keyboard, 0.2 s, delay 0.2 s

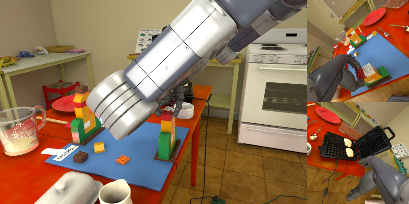R 356 174 1101, 0 100 0, -78 0 62, 96, tips 15 -12 123, 21 106 124, 4 106 125, -13 107 122, -28 104 102. L 34 261 601, 0 100 -1, 96 0 -27, 34, tips 16 -22 124, 24 -70 125, 7 -71 125, -10 -43 56, -22 -42 51. Base. Camera 414, -1 35 94, 100 2 0

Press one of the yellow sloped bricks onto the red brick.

L> a34 r3 w4 q3 z10 thumb -1 -1 0 index -1 0 0 middle -1 1 0 ring 0 1 5 little 1 1 4
